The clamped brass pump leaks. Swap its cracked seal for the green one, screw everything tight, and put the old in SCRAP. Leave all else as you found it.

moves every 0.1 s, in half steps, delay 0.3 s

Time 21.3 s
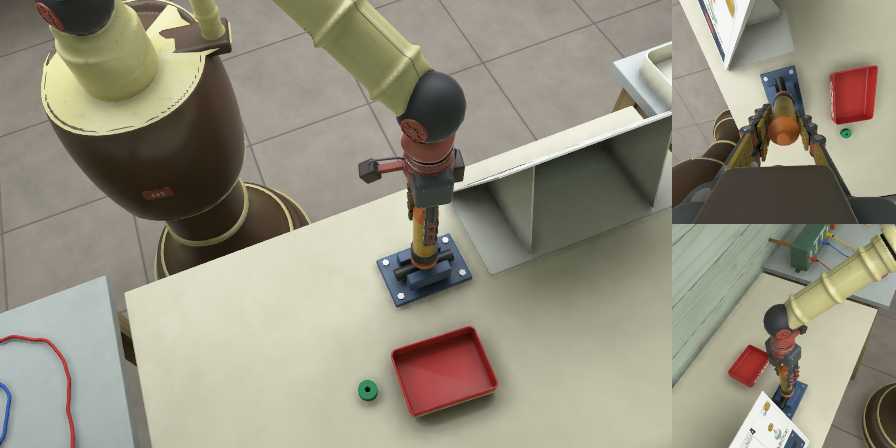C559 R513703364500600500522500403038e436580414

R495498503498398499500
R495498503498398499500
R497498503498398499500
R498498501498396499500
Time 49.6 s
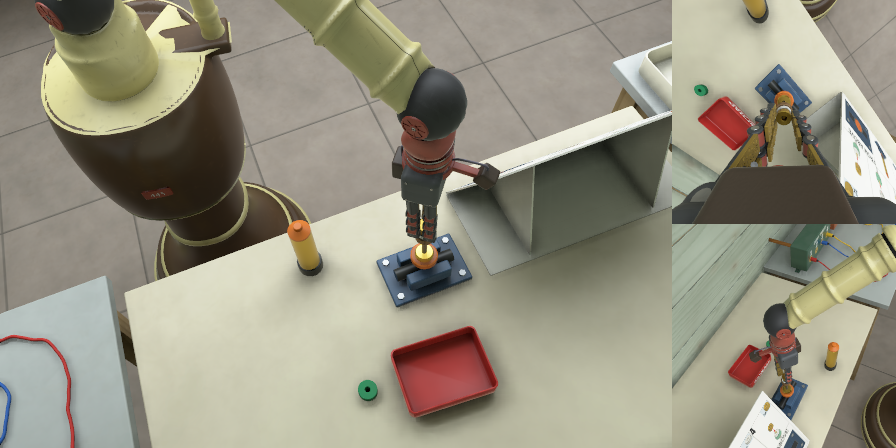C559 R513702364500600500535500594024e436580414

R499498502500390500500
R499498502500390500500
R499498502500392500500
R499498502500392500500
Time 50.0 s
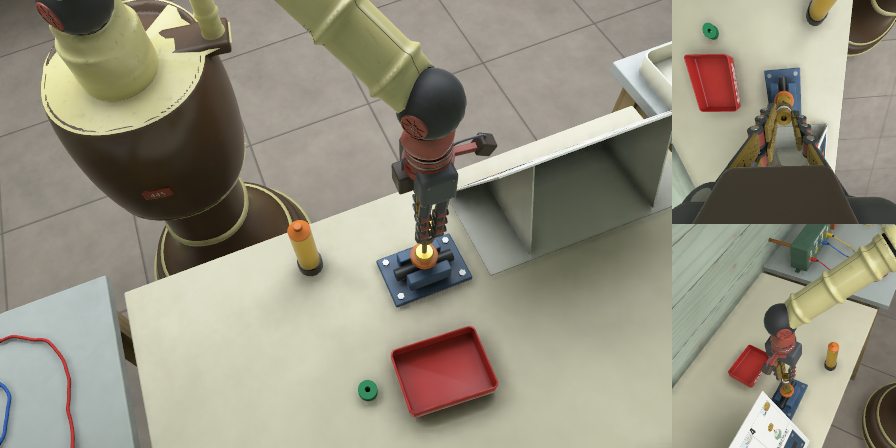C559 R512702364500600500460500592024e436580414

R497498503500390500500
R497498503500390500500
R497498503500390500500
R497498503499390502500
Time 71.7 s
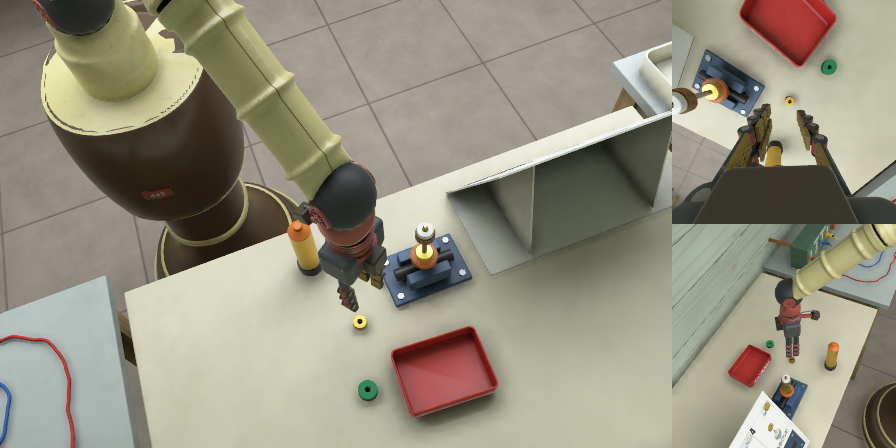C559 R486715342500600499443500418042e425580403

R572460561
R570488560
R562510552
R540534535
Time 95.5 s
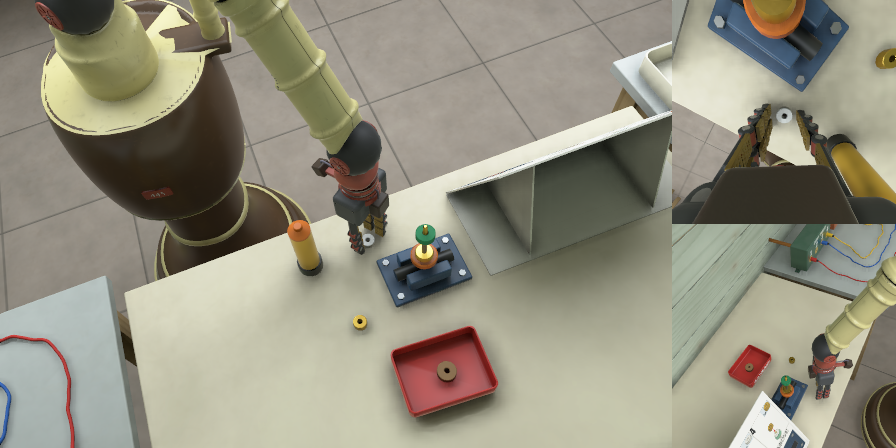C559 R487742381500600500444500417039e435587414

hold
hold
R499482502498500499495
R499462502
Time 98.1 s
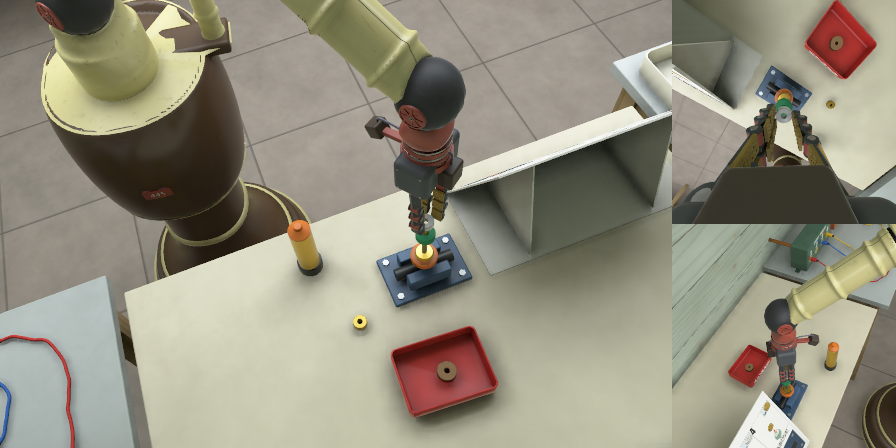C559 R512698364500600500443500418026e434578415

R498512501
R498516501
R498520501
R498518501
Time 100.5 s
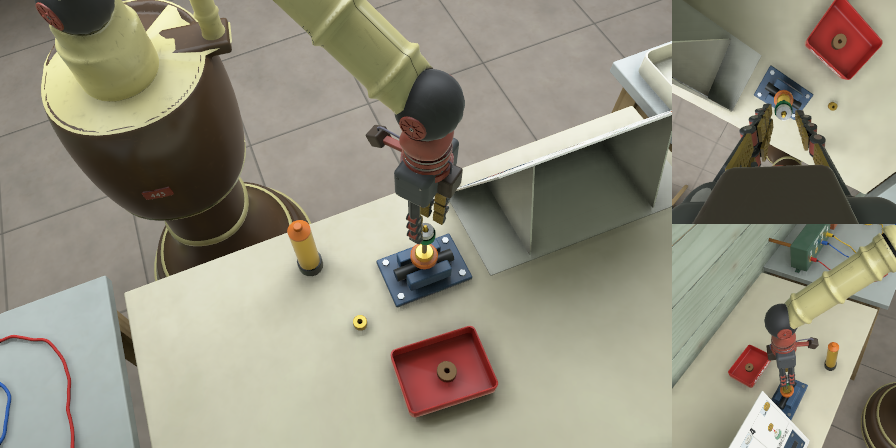C559 R512701364500600500443500418038e435579414

R424516440
R425538443
R434560449
R442574456
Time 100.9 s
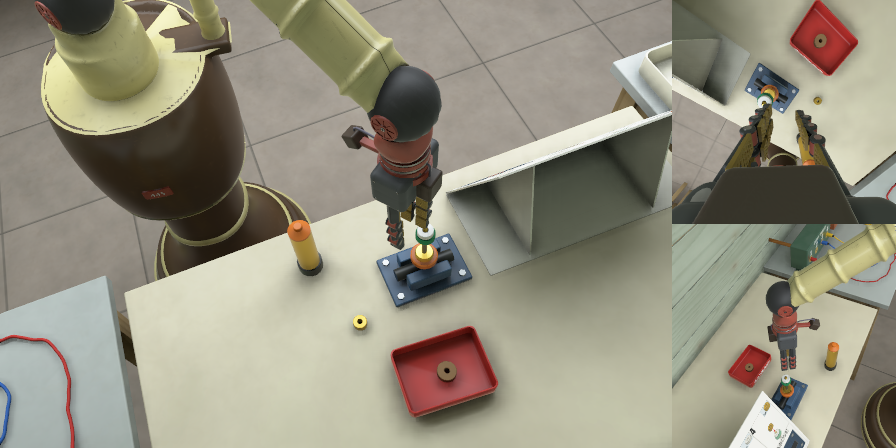C559 R503694356500600500443500418038e428575412

R454586466
R466592473
R476590483
R486580492
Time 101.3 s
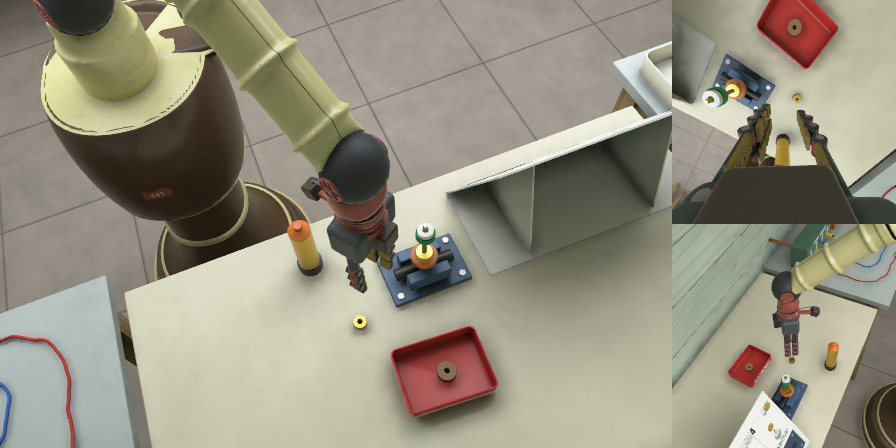C559 R488706344500600501443501418042e425578404

R490568497
R496554499
R498536501
R498524501
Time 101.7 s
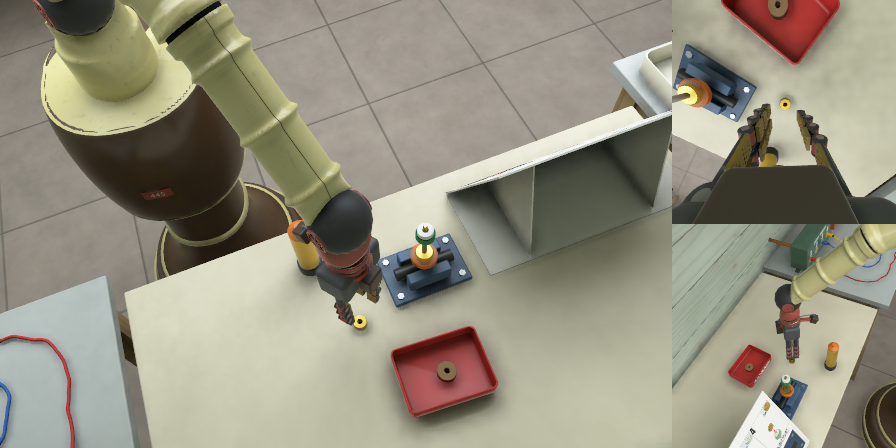C559 R483726339500600501443501418042e427588397

R498510501
hold
hold
R499512502
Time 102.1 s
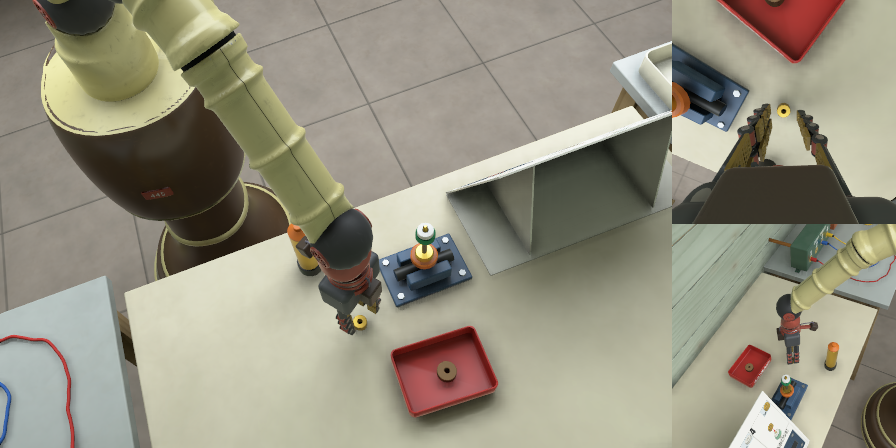C559 R482735339500600500443500418042e430593394

R499526504
R497528503
R498518501498500499477
R498508501
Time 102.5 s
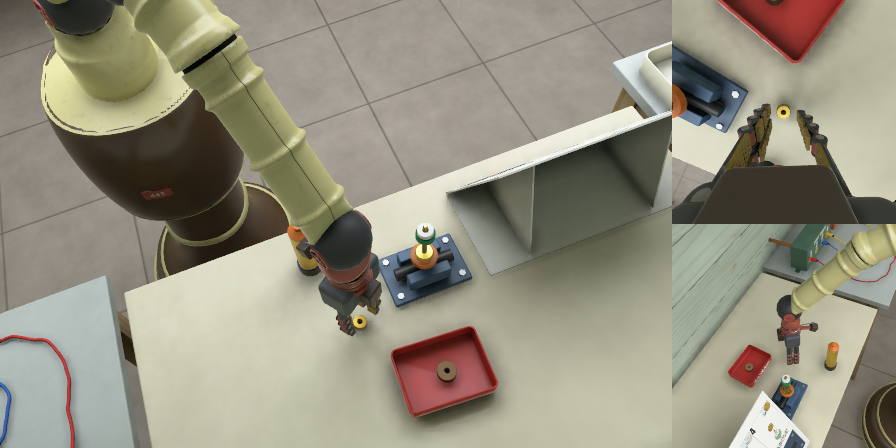C559 R483737339500600500443500418042e430594394

R499504502
hold
hold
R498498501
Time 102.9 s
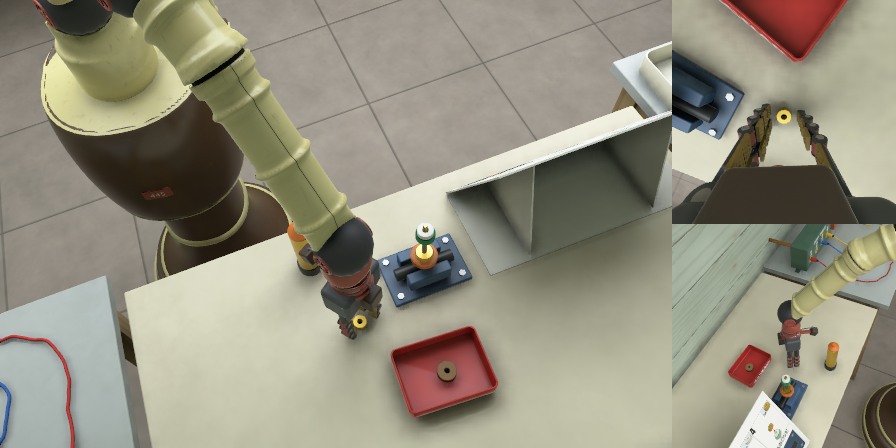C559 R482742339500600500443500418041e431597393

hold
hold
R498498501500500500493
R498498501500500500504
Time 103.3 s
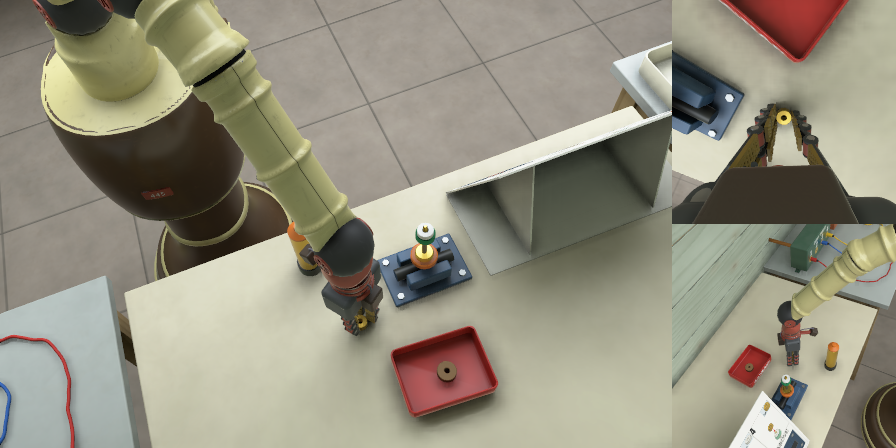C559 R483742339500600500443500418024e431597393

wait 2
R498482501501498498500
R498462501500496500500
R499438504500484500500
R502426507500472500500
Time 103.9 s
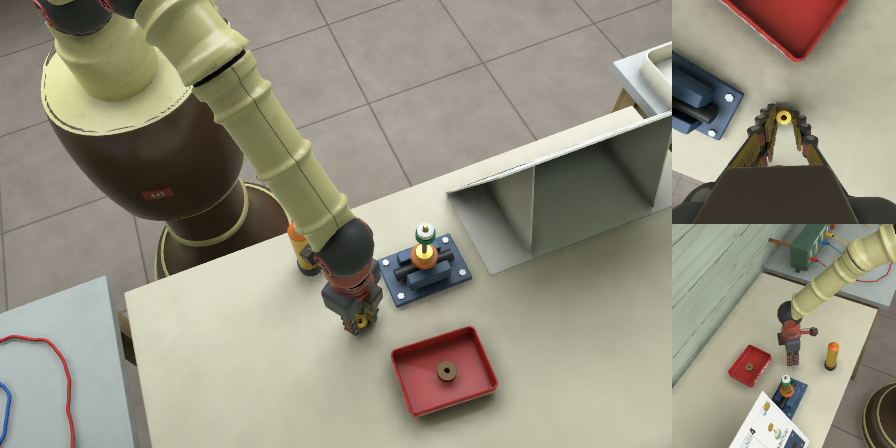C559 R483742339500600500443500418023e431597393

R507418506500468500500
R507418510501466502500
R513420514502464501500
R518422516500464500500
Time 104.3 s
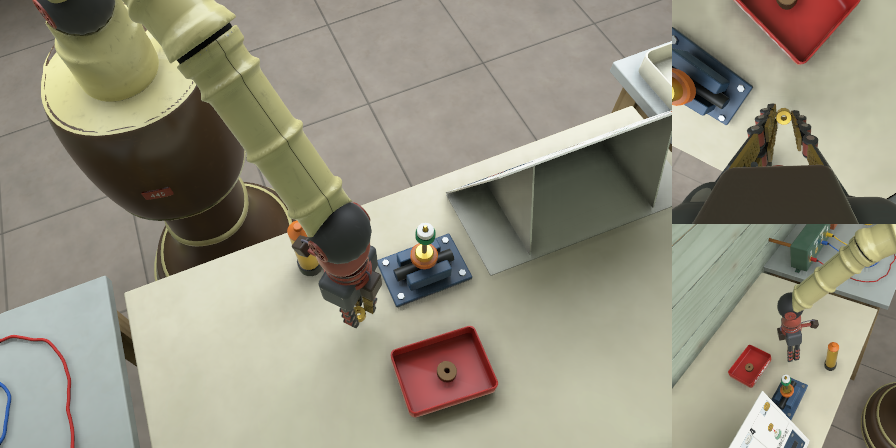C559 R483730340501600499453500412023e428590396

R523424521500466500500
R528428527500466500500
R535432531500466500500
R541440537502466501500
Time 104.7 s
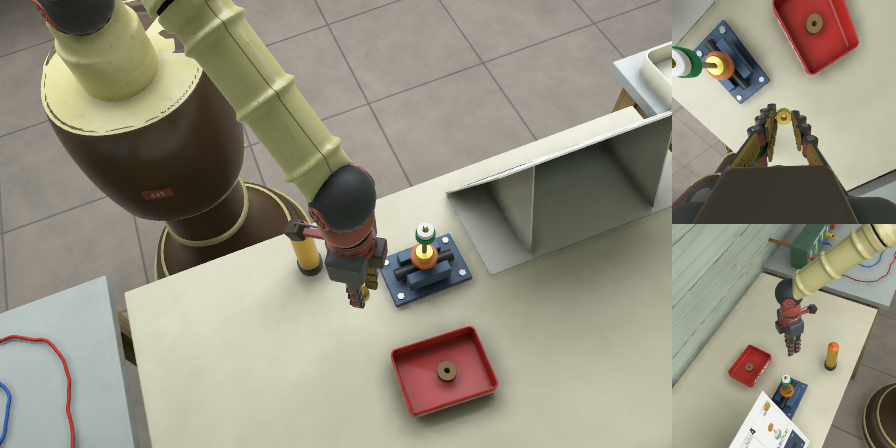C559 R486713342500600500478500402023e425581402

R546450541502466501500
R552458542500464500500
R555472547500464500500
R558486550500466500500
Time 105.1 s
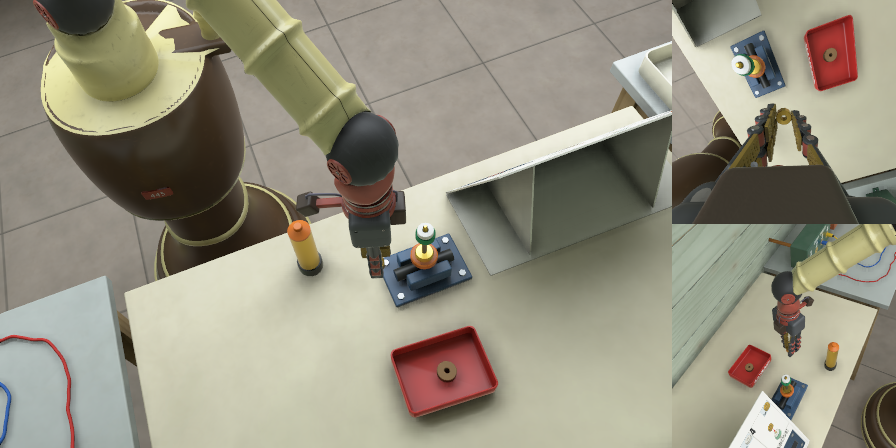C559 R494699349500600500504500400023e425575409

R554504545500470500500
R541518537501474498500
R523522521501484498500
R507520510501494498500
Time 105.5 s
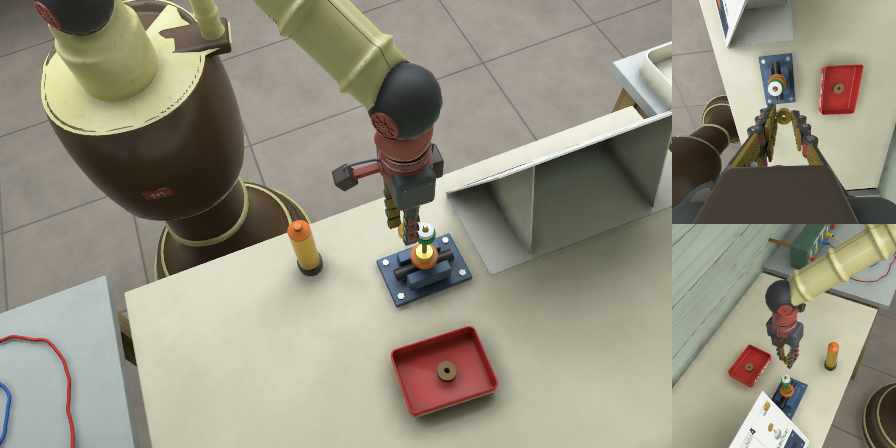C559 R506692359500600500531500405023e430575414

R499512504
R498502501
hold
hold
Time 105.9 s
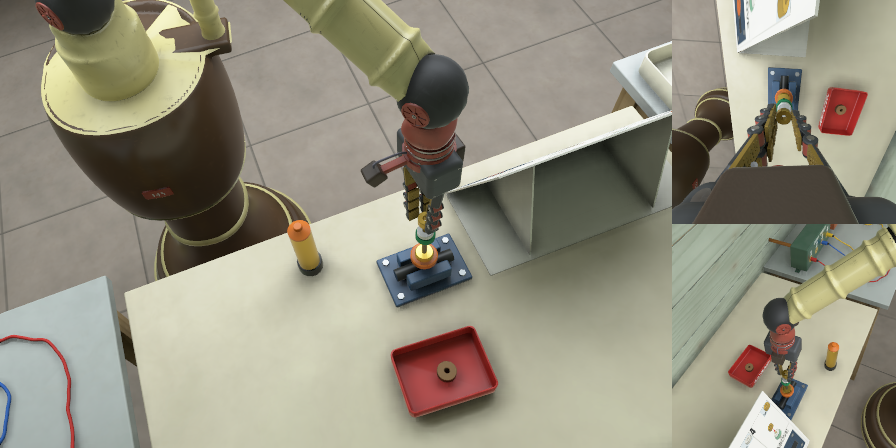C559 R513697364500600500543500410023e435578415

R498504501
R498512501
R498514501
R498512501
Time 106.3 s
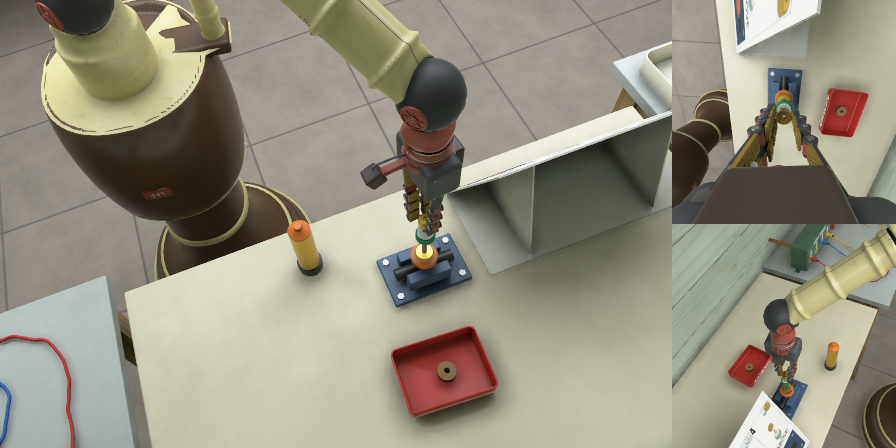C559 R513698364500600500543500410023e435578415

hold
hold
hold
R498500501500542500500
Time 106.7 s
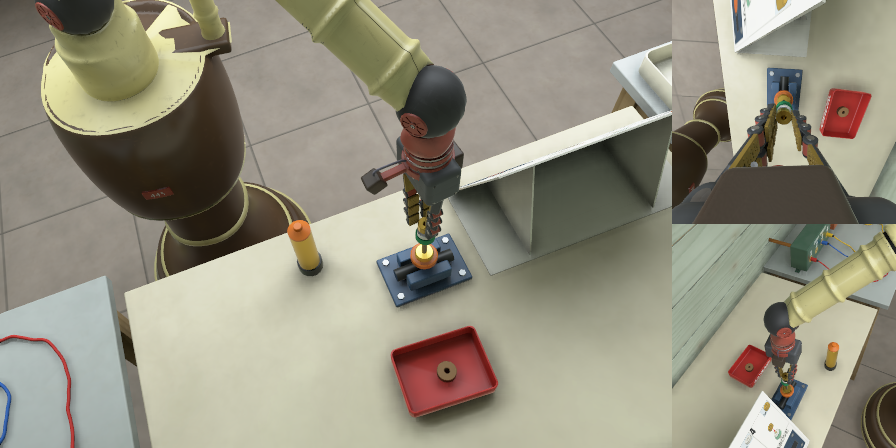C559 R513701364500600500543500410023e436579414

R498500501500586500500
R499500502500602500500
R499500502501604498500
R499500502501604498500
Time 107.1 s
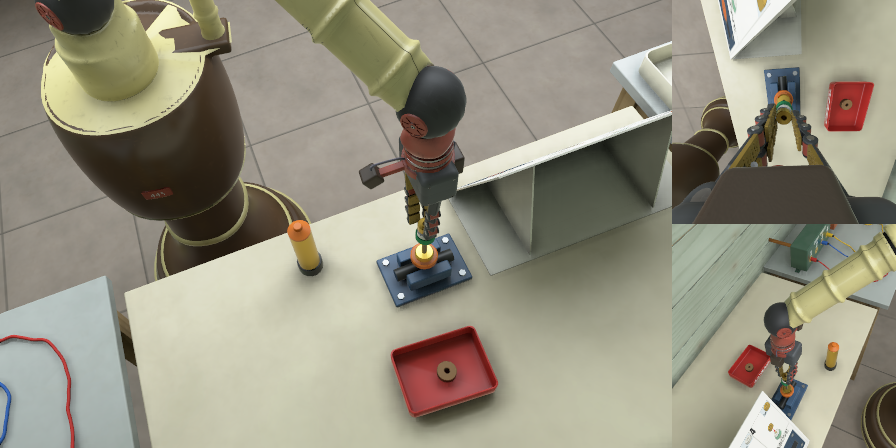C559 R513701364500600500531500405023e436580414

R499500502501604498500
R499500502501604498500
R499500502501604498500
R499500502501604498500
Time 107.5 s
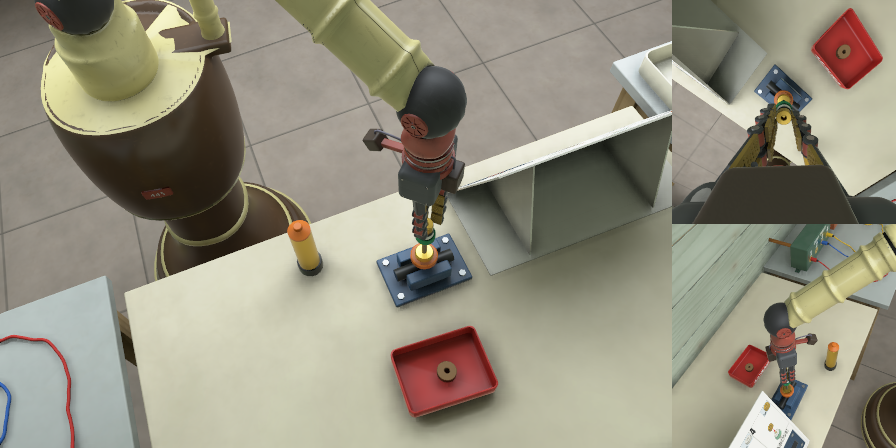C559 R513701364500600500455500411023e436580414

R499500502501604498500
R499500502501604498500
R499500502499602498500
R499500502499602498500
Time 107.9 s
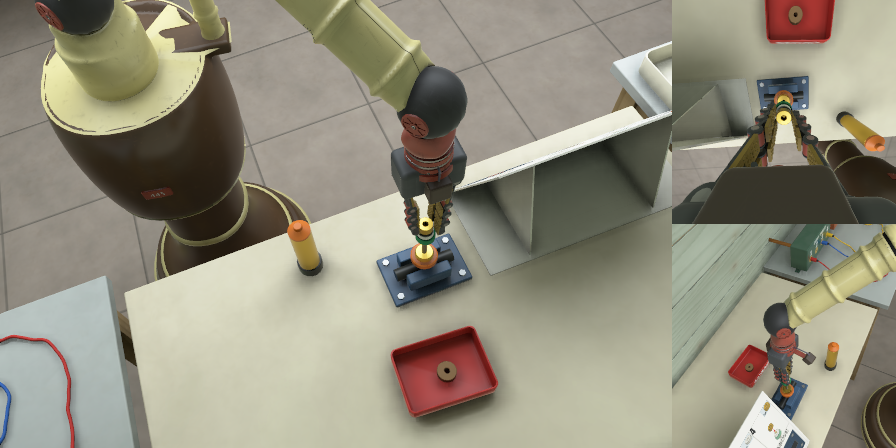C559 R513701364500600500405500469023e436580414

R498500501501604498500
R498500501501604498500
R498500501500604500500
R498500501500604500500
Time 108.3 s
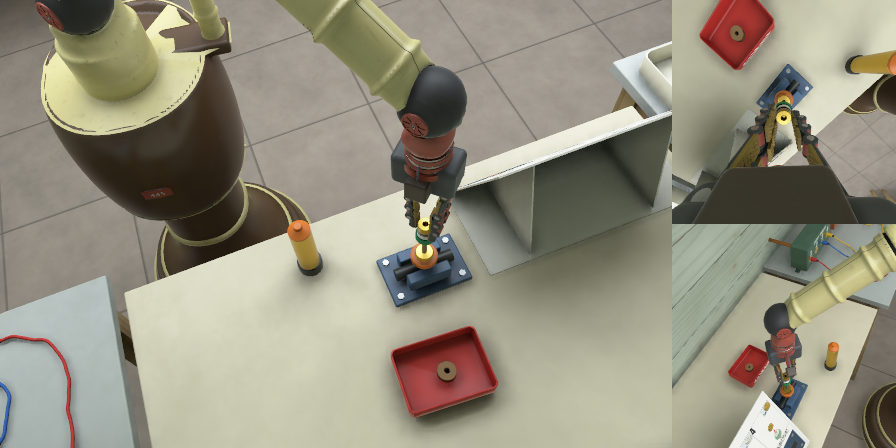C559 R513701364500600500416500554023e436580414

R498500501498604499500
R498500501498604499500
R498500501500596500515
R498500501500560500509
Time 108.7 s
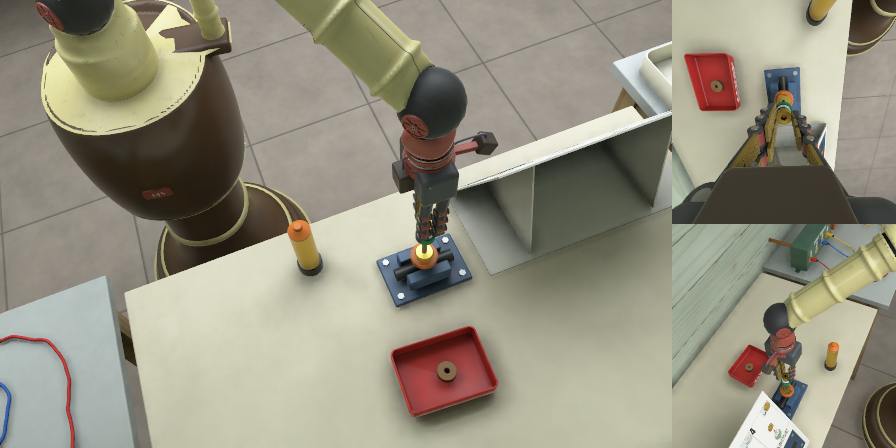C559 R513701364500600500479500598023e436580414

hold
hold
hold
hold
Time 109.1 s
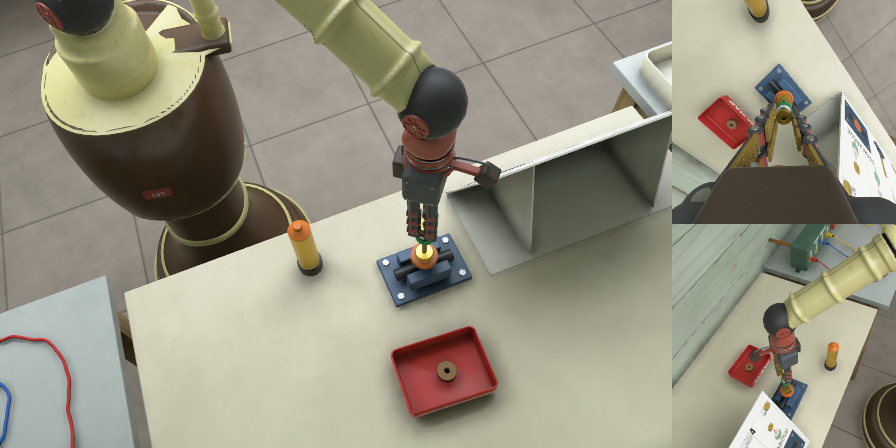C559 R513701364500600500535500594023e436580414

hold
hold
hold
R498498501500454500500
R498498501500408500500
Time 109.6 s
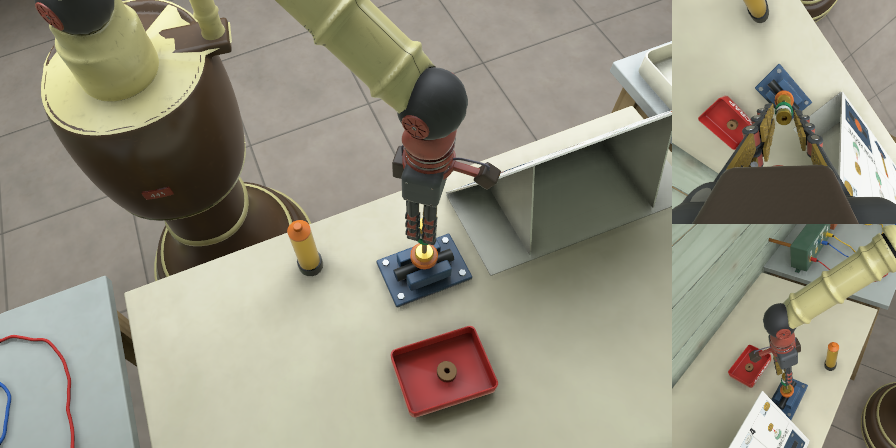C559 R513701364500600500534500594033e436580414

R498496501500392500500
R497496503500392500500
R497498503500390500500
R498498501500390500500
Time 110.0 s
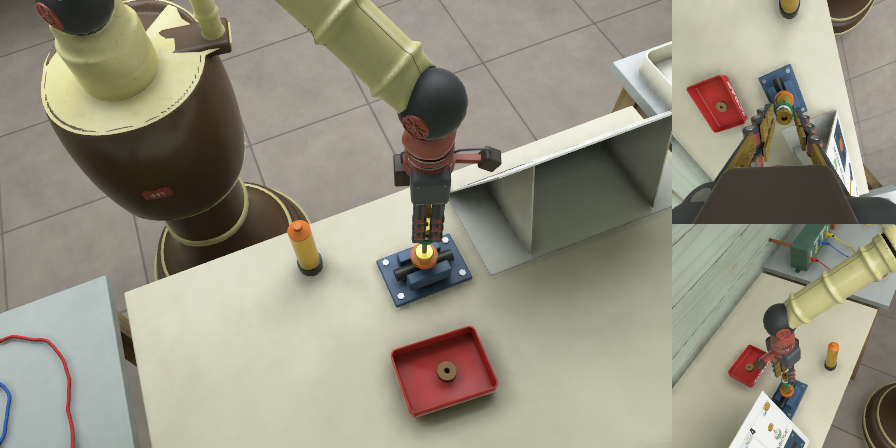C559 R513701364500600500491500600033e436580414

R498498501500390500500
R498498501500390500500
R498498501500392500500
R498498501500392500500
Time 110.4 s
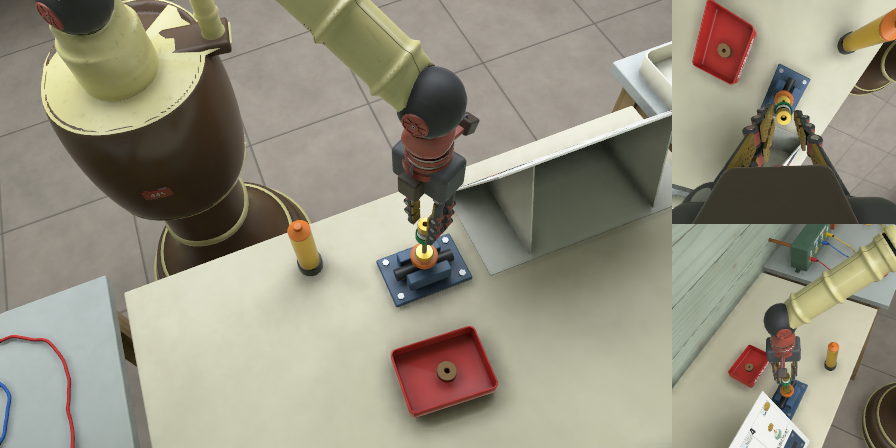C559 R513701364500600500420500560033e436580414

R498498501500390500500
R498498501500390500500
R498498501500390500500
R499498502500392500500
